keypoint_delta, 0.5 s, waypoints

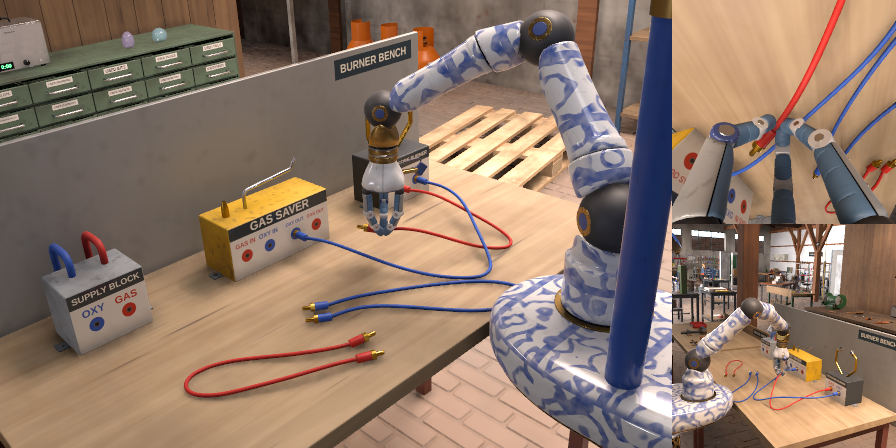R 57 659 1304, -3 100 -6, -8 -6 -100, 4, tips 0 -19 147, 5 1 148, -5 1 149. Base. Camera 743, -3 44 90, 100 6 0

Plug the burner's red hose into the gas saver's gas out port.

R420515521512501509484501505t500513494i481491488m520490487 B500500500
